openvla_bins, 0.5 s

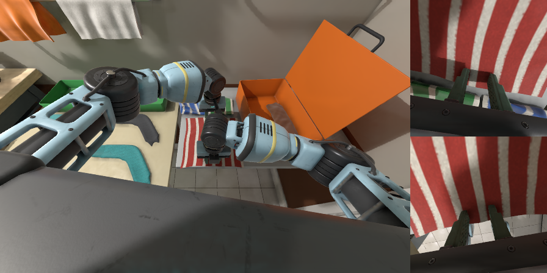R 29 96 549, 1 54 84, 100 -2 1, 34. L 30 -86 664, 1 54 84, -100 2 0, 32. Base. Head 9 57. Camera 1308, 0 -54 -84

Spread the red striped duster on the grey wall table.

128 129 130 128 128 128 78 128 131 132 128 128 128 75 128 128 128 128 128
